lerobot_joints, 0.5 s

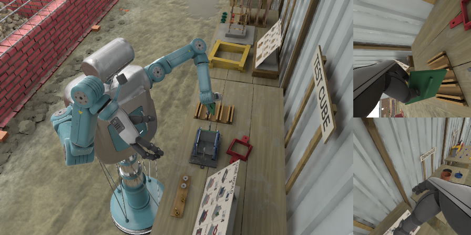R joints 109 11 -24 70 49 -115 88, 514 -114 811, 24 72 -65, 85 -48 -21, 96, tips 15 -12 123, 21 106 124, 4 106 125. L joints 40 97 -77 125 45 -101 99, 152 568 254, -61 18 -77, -30 -95 1, 0, tips 16 -35 124, 16 -53 125, 7 -45 63. Torso joints 490. Base. Camera 932 -387 1421, -52 44 -73, 67 74 -2
{"right_j1.pos": 109.3, "right_j2.pos": 11.3, "right_j3.pos": -24.1, "right_j4.pos": 69.5, "right_j5.pos": 48.7, "right_j6.pos": -115.3, "right_j7.pos": 88.2, "right_grip.pos": 100, "right_thumb_x.pos": 15.0, "right_thumb_y.pos": -12.0, "right_thumb_z.pos": 123.1, "right_index_x.pos": 21.2, "right_index_y.pos": 105.6, "right_index_z.pos": 124.3, "right_middle_x.pos": 4.0, "right_middle_y.pos": 106.3, "right_middle_z.pos": 125.3, "left_j1.pos": 39.9, "left_j2.pos": 96.8, "left_j3.pos": -77.5, "left_j4.pos": 125.2, "left_j5.pos": 45.1, "left_j6.pos": -101.4, "left_j7.pos": 99.5, "left_grip.pos": 0, "left_thumb_x.pos": 16.1, "left_thumb_y.pos": -34.6, "left_thumb_z.pos": 123.9, "left_index_x.pos": 16.4, "left_index_y.pos": -53.4, "left_index_z.pos": 125.3, "left_middle_x.pos": 6.8, "left_middle_y.pos": -44.8, "left_middle_z.pos": 62.7, "t1.pos": 490.5, "forward.pos": 0.0, "left.pos": 0.0, "turn_left.pos": 0.0}

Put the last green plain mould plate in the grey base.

{"right_j1.pos": 109.2, "right_j2.pos": 11.4, "right_j3.pos": -24.0, "right_j4.pos": 69.6, "right_j5.pos": 48.8, "right_j6.pos": -115.3, "right_j7.pos": 88.1, "right_grip.pos": 100, "right_thumb_x.pos": 15.0, "right_thumb_y.pos": -12.0, "right_thumb_z.pos": 123.1, "right_index_x.pos": 21.2, "right_index_y.pos": 105.6, "right_index_z.pos": 124.3, "right_middle_x.pos": 4.0, "right_middle_y.pos": 106.3, "right_middle_z.pos": 125.3, "left_j1.pos": 43.8, "left_j2.pos": 88.1, "left_j3.pos": -72.5, "left_j4.pos": 120.3, "left_j5.pos": 55.1, "left_j6.pos": -113.8, "left_j7.pos": 105.5, "left_grip.pos": 0, "left_thumb_x.pos": 18.1, "left_thumb_y.pos": -58.0, "left_thumb_z.pos": 114.5, "left_index_x.pos": 20.7, "left_index_y.pos": -30.8, "left_index_z.pos": 114.0, "left_middle_x.pos": 6.8, "left_middle_y.pos": -44.8, "left_middle_z.pos": 62.5, "t1.pos": 490.7, "forward.pos": 0.0, "left.pos": 0.0, "turn_left.pos": 0.0}
